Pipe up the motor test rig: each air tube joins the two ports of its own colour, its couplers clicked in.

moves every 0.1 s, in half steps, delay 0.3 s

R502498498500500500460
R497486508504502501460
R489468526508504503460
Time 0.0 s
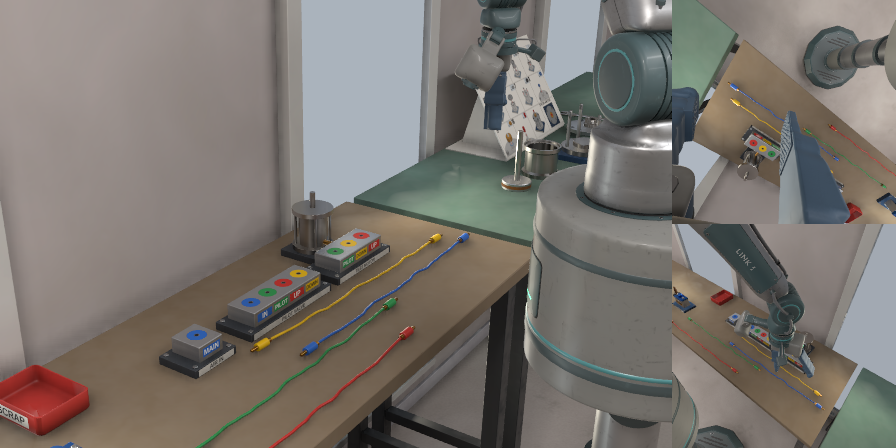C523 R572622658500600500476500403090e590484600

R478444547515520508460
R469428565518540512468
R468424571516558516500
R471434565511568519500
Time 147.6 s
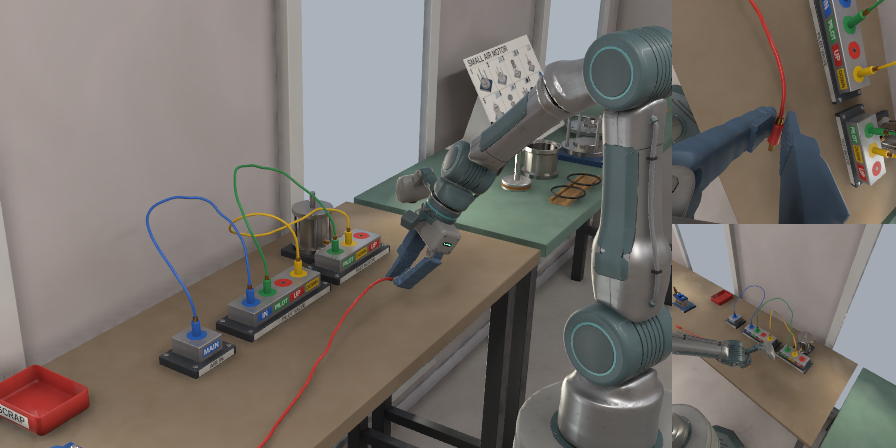C523 R525682625446584505475478594012e599569559

R489474607480540561500
R489476611489542562500
R488478617497544563500
R487480621505546562500
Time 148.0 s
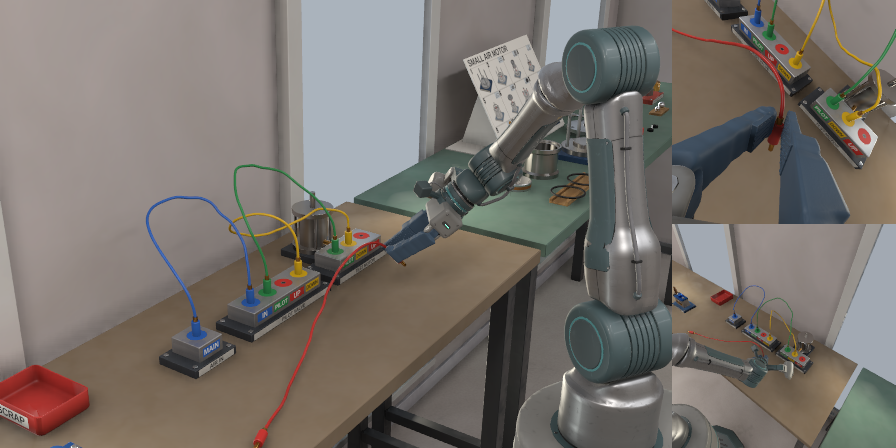C523 R522677646420560509508495600012e596572576

R482484628514550557500
R477490626521552550500
R473498607523542535500
R467504581519530524500
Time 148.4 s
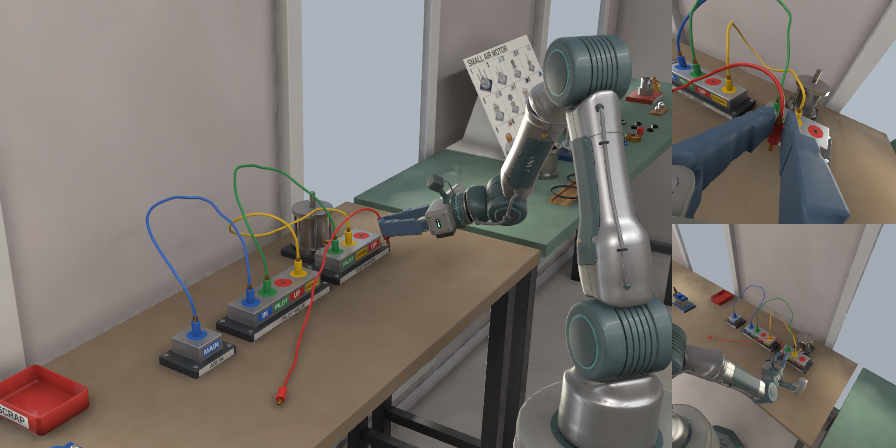C523 R519673671410523537538503592012e593580595

R466502549514514512500
R471500522
R482496504
hold
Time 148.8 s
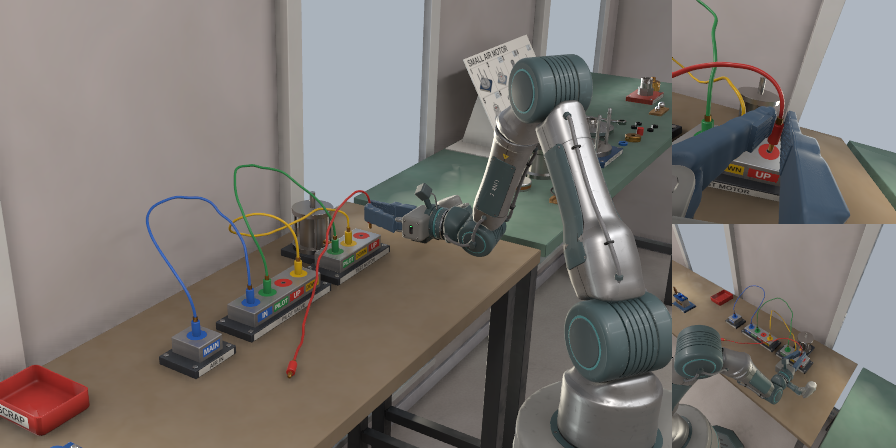C523 R514674690418501557557500582012e584591609

hold
hold
hold
hold
R499496496
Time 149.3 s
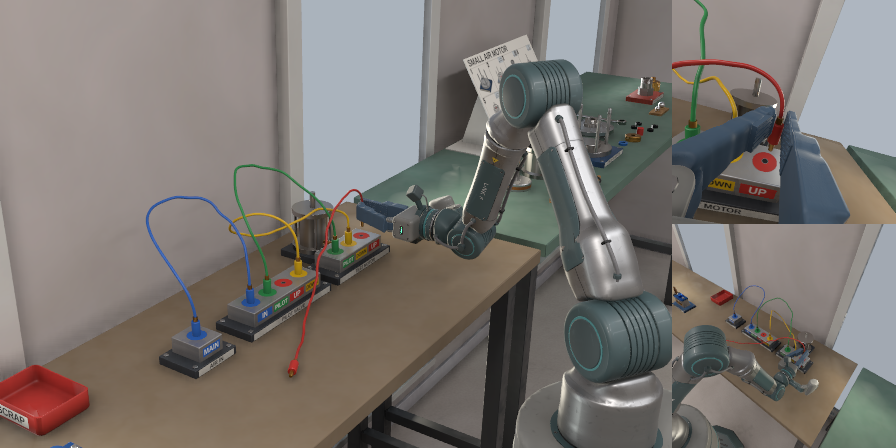C523 R511674691418501557557500582012e582592610

hold
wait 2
R499506496500500502500
R499516496
R499522496
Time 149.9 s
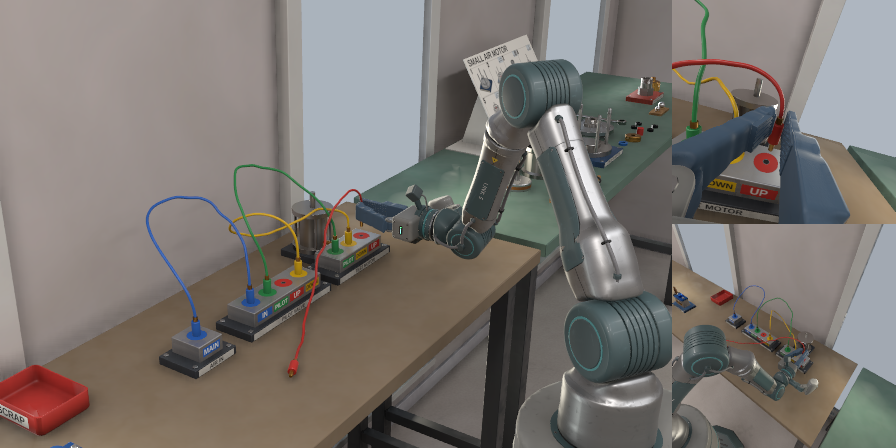C523 R511674690418501557557500582012e582592609

R502520498
R502518498
R502518498
R502522498
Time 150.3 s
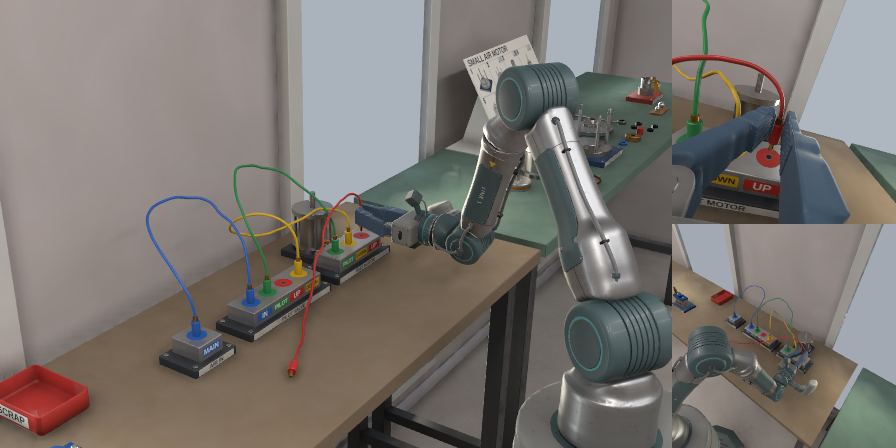C523 R511678690418500557557501582012e581594612

R499528496498500498500
R498534498497498496500
R498536498495500495500
R498534498495500495500
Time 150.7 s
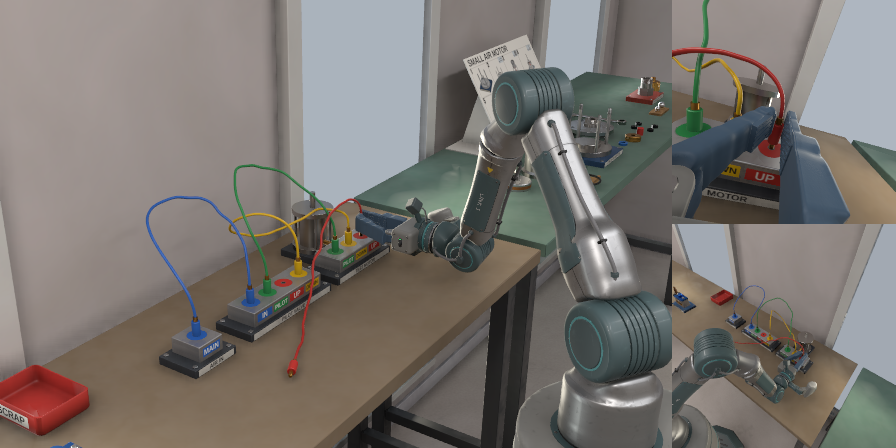C523 R511681690418499557557500582012e580597615

R497528496
R499518496497500496500
R499506496
R499498496500500498500
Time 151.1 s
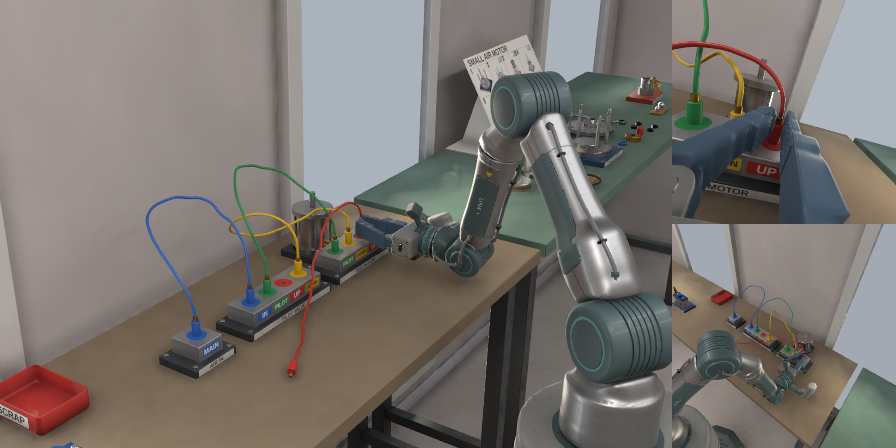C523 R511683690418499557557501582012e579598616

R499494496
R499492496
hold
hold
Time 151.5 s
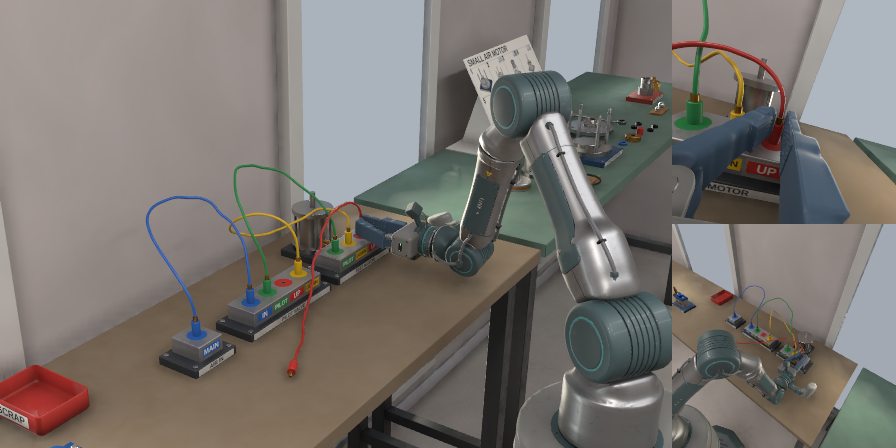C523 R511683690418500557557501582012e580598615

R501496496
hold
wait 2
R502496498
hold
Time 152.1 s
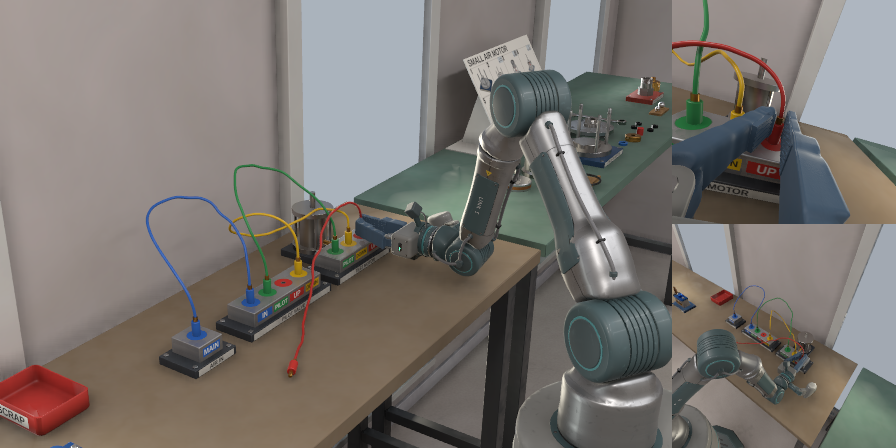C523 R511683690418500557557500582012e580597615

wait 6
R502496498500500500510
R502496498500500500509
hold
hold
R501498496
R513496490498500500500
R526492480496502499500
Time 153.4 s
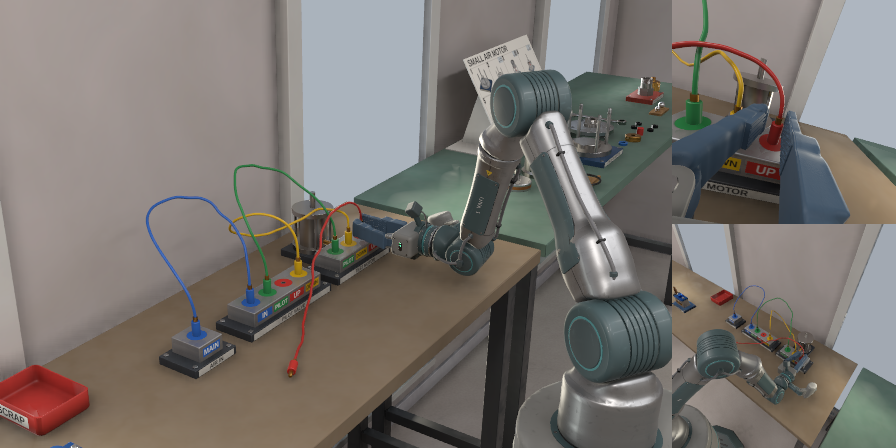C523 R511683690418500557557500582021e580597615

R541486462501500494500
R547482447508494487500
R534482439523478479500
R513482436538464470500
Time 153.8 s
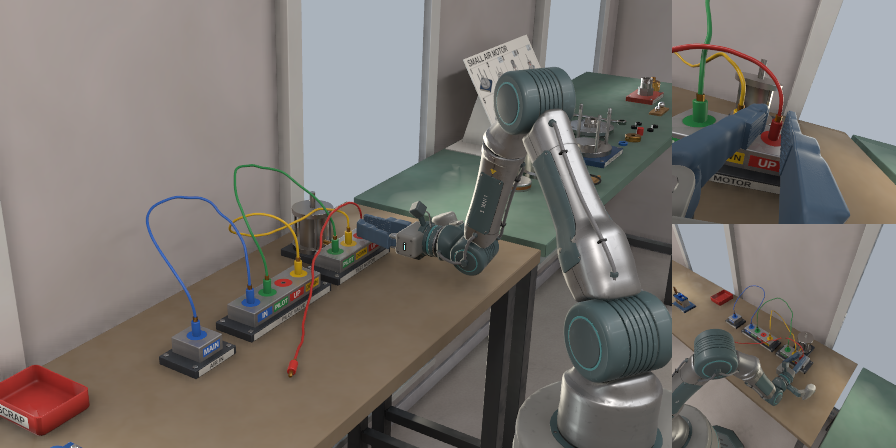C523 R515682687418502558558500582021e582594613

R495484436550456469500
R487486435554454470511
R483488434553452474500
R481490434553450476500
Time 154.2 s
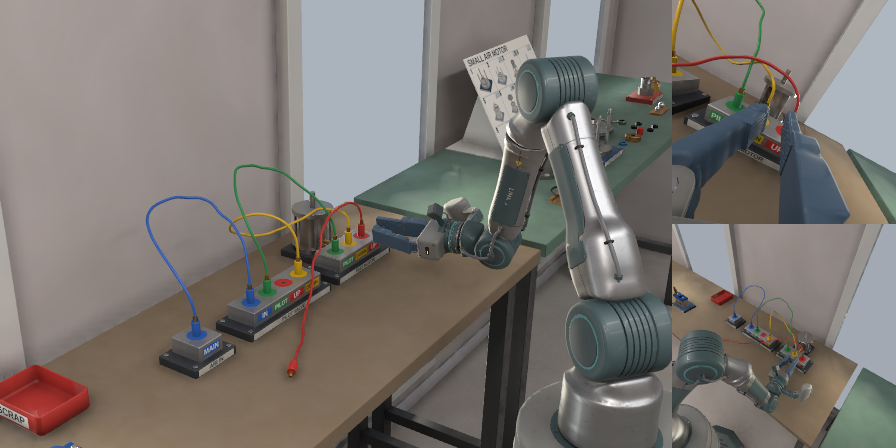C523 R519679675409506541538471588021e589589609

R481490434554450480500
R481492434554448482500
R478494432554448484500
R479494434553448487500
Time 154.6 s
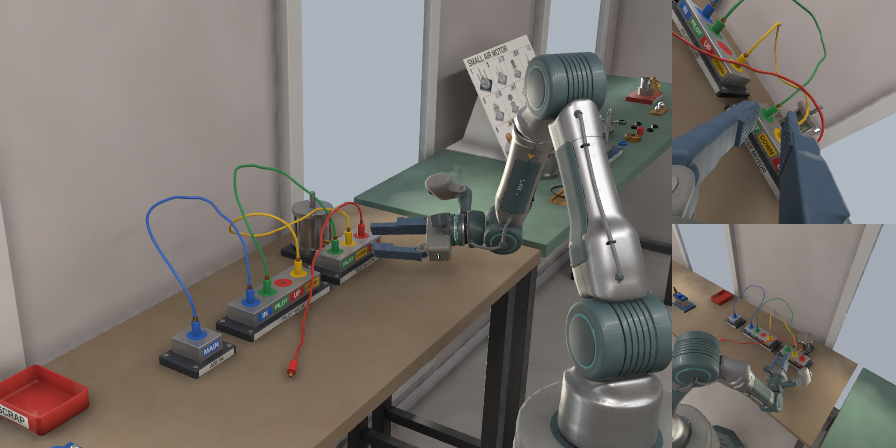C523 R515677662402512512501436577032e591588607

R479496434553446489500
R479498434551444491500
R479498434551444493500
R479498434550444493500
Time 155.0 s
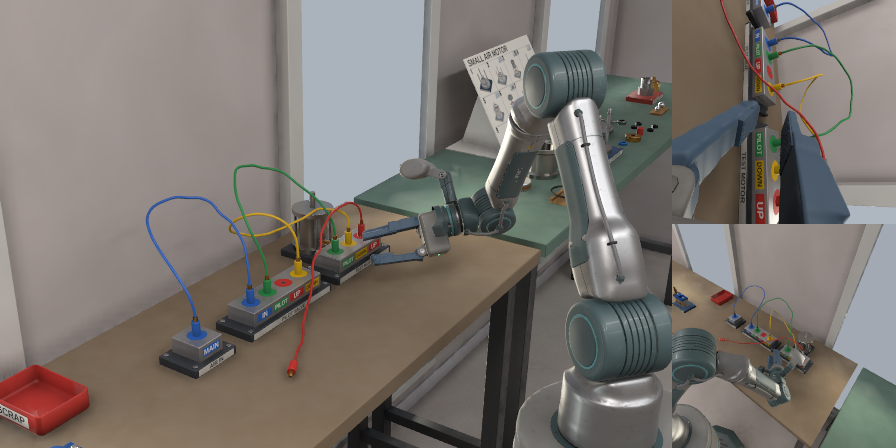C523 R511676649404523483471414543032e590586605

R479498436548444495500
R479500438546442498500
R481502438546440498500
R481502438544440498500
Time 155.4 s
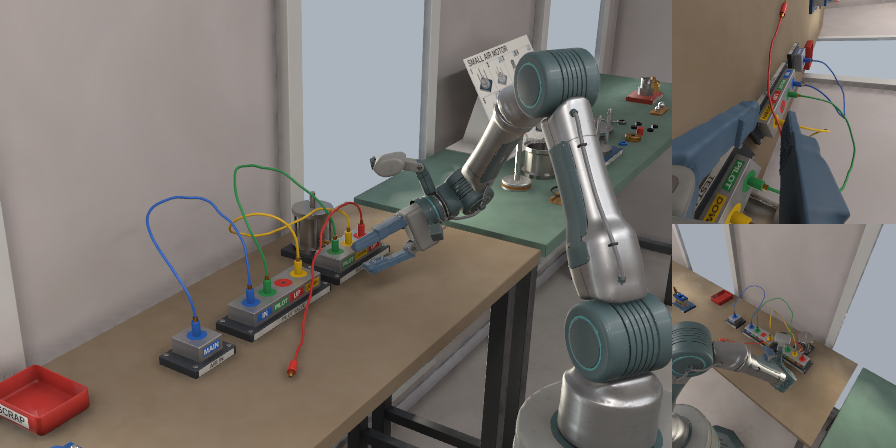C523 R506676636418539458459409496032e585585601

R481502438542440500500
R479502438541438502500
R480502440541436502500
R480502440538436501500
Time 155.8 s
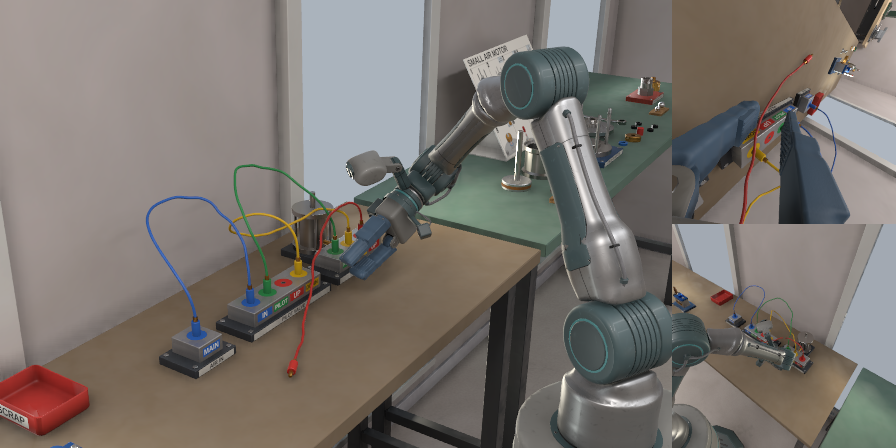C523 R502678624440555443469417453032e579584596

R482504440536436501500
R482504440535434503500
R480504442533432503500
R480504444531432502500
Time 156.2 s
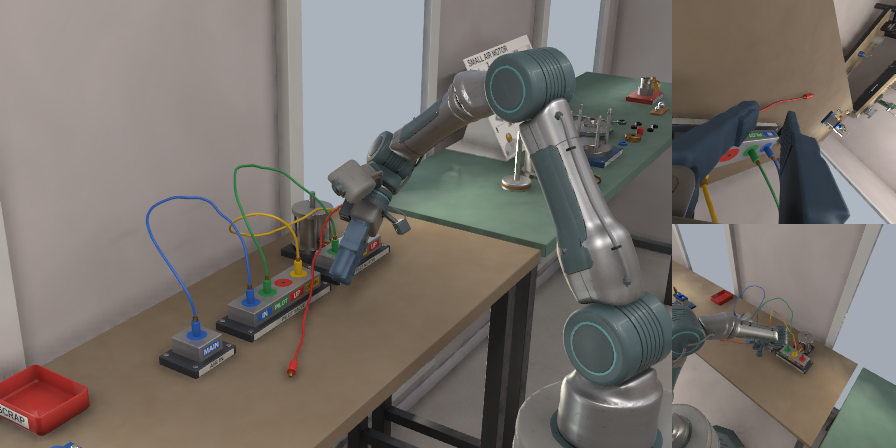C523 R498679612466572439499435424032e572583590

R480506442531432502500
R478506443529432502500
R476506443528432500500
R476508445526430498500
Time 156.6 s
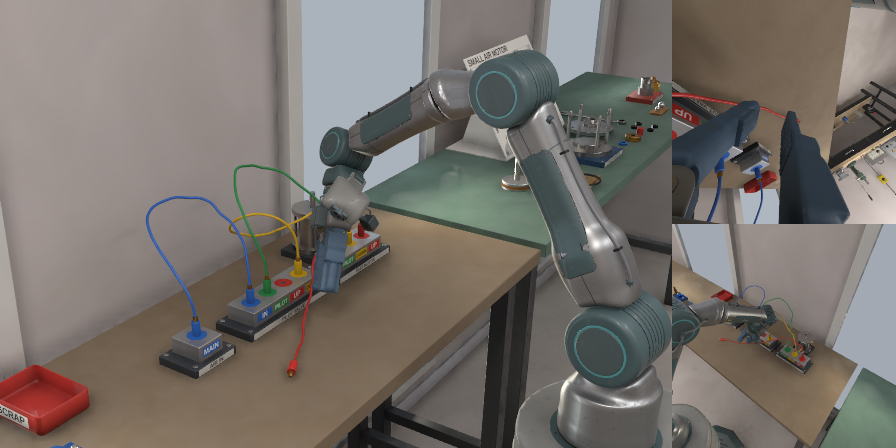C523 R494680601493584447538453420032e564583582

R476508445524430499500
R476510445524430499500
R476512443524430497500
R474516443522430495500
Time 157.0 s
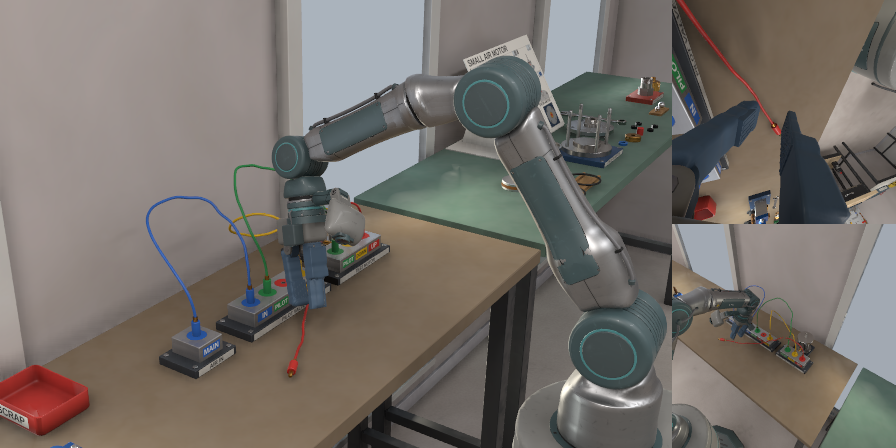C523 R489682590515593466574466441032e557584574

R475524449517440494500
R480534456511456492500
R490534471505476491500
R496530486501490494500
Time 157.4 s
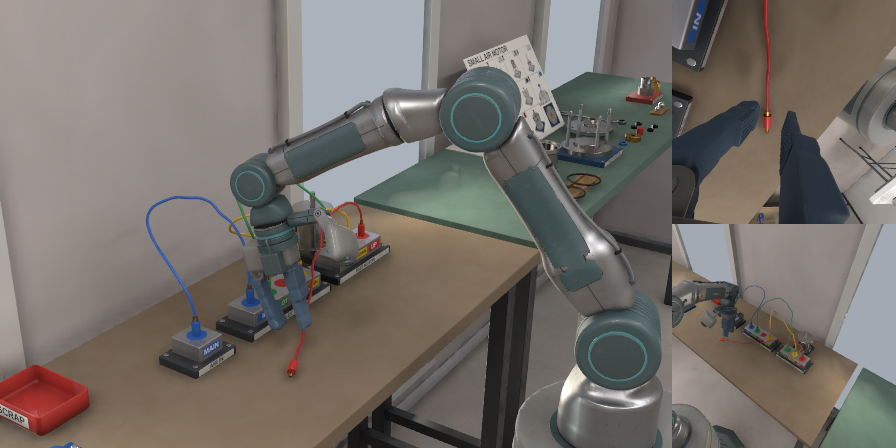C523 R483686579529595490593470477032e549586564

R502516498
hold
hold
hold
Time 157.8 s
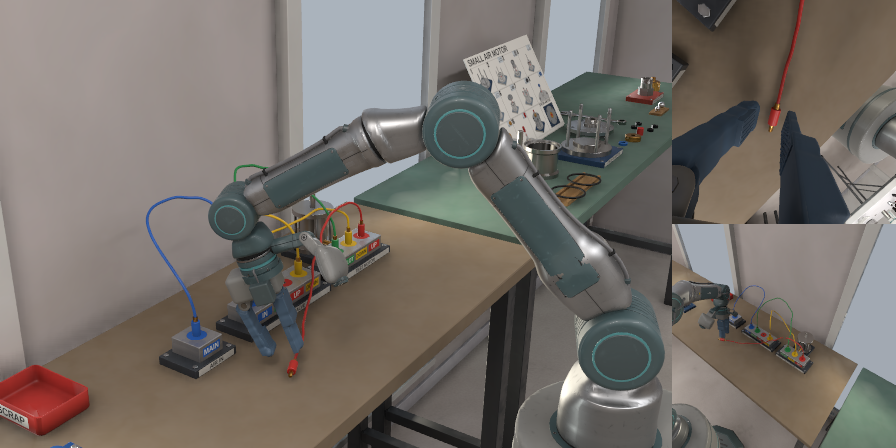C523 R482692575534594496593466487032e544590561

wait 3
R502498502
hold
R502498502
hold
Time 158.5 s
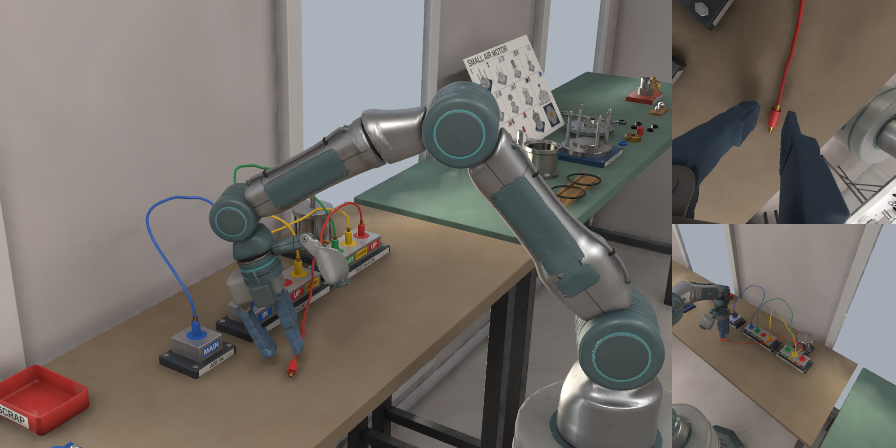C523 R482692575533594496593466487032e544590562

hold
R504512501500498498489
R507524505
R509528505498498498500
R508522503498498500500
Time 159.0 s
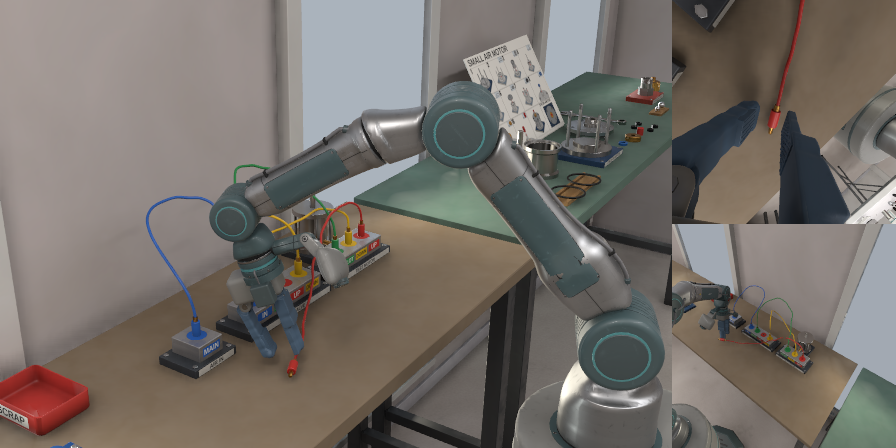C523 R482693576534594496593466487032e543590562

R510520499
R510518499
R508514499
R504510499500500500496
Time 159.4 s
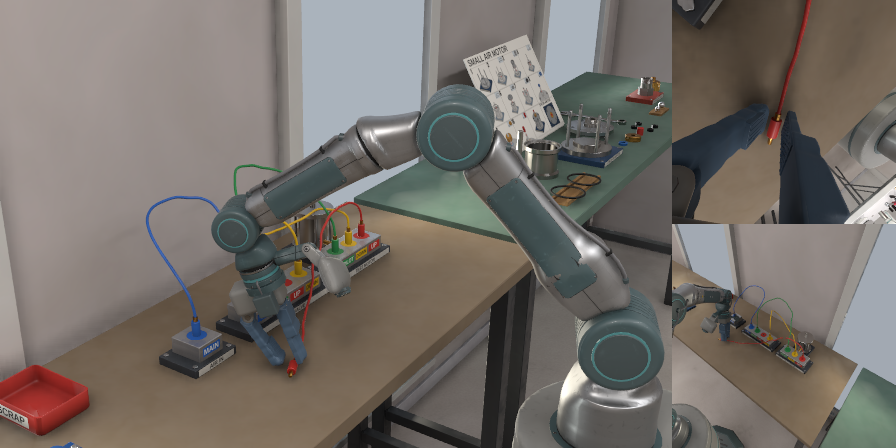C523 R483699577534594496593465489021e542591563

R504512499
R506512499500500498494
hold
R508506499500500498497
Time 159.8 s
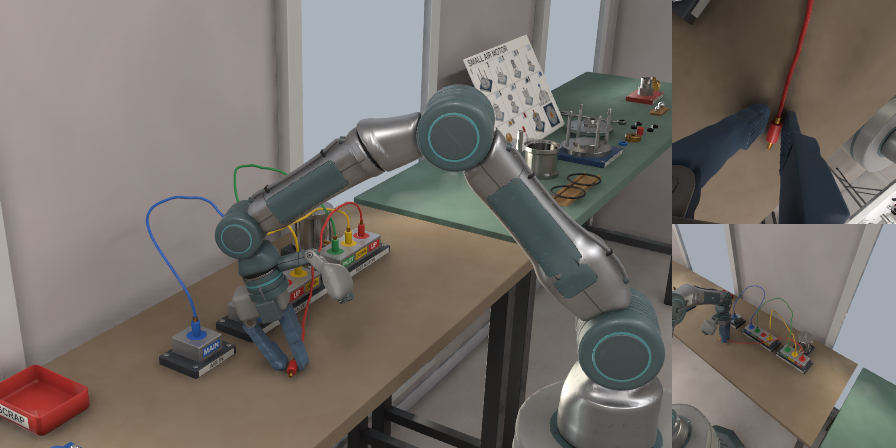C523 R483700576534594496593466489016e542592563

hold
R506506499500500498494
hold
hold
